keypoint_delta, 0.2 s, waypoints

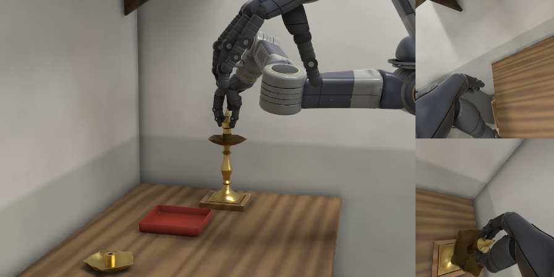R 55 297 1671, 0 100 0, -65 0 76, 22, tips 16 29 124, 23 66 126, 6 66 125, -10 40 61, -21 40 55. L 77 83 784, 0 100 0, 100 0 7, 96, tips 15 12 123, 21 -106 124, 4 -106 125, -13 -107 122, -28 -104 102. Base. Camera 528, 0 20 98, 100 -1 0

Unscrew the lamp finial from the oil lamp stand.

R500500500498499522502499479t501520493i498487497m500490497r500501497l500500499 L500500501501500500501499500 B500500500
